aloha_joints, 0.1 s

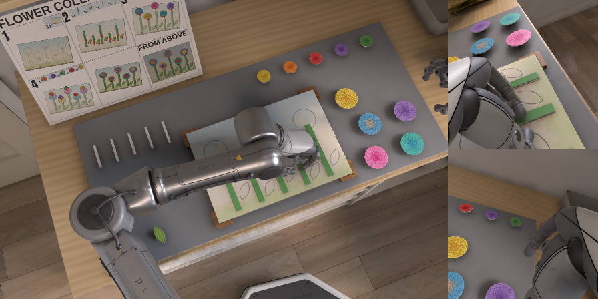R joints 62 99 -55 107 -83 52 -142, 568 -369 160, 2 28 -96, 100 -9 0, 40, tips 13 12 129, 16 89 130, 7 47 80, -11 44 72. L joints 79 43 -70 116 98 -56 11, 496 -49 33, -29 2 -96, -17 98 7, 5, tips 17 -35 122, 19 -65 122, 7 -47 80, -11 -43 71. Torso joints 574. Base. Camera 250 195 1089, 31 -7 -95, -24 -97 0
[1.372, 0.750, -1.225, 2.029, 1.706, -0.969, 0.195, 0.05, 0.017, -0.035, 0.122, 0.019, -0.065, 0.122, 0.007, -0.047, 0.080, -0.011, -0.043, 0.071, 1.088, 1.735, -0.952, 1.869, -1.453, 0.913, -2.476, 0.38, 0.013, 0.012, 0.129, 0.016, 0.089, 0.130, 0.007, 0.047, 0.080, -0.011, 0.044, 0.072, 0.574, 0.000, 0.000, 0.000]

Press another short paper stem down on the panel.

[1.370, 0.753, -1.225, 2.031, 1.708, -0.970, 0.194, 0.06, 0.017, -0.035, 0.122, 0.018, -0.067, 0.124, 0.007, -0.047, 0.079, -0.011, -0.044, 0.070, 1.089, 1.734, -0.951, 1.868, -1.453, 0.915, -2.476, 0.39, 0.013, 0.012, 0.129, 0.016, 0.089, 0.130, 0.007, 0.047, 0.081, -0.011, 0.044, 0.072, 0.573, 0.000, 0.000, 0.000]
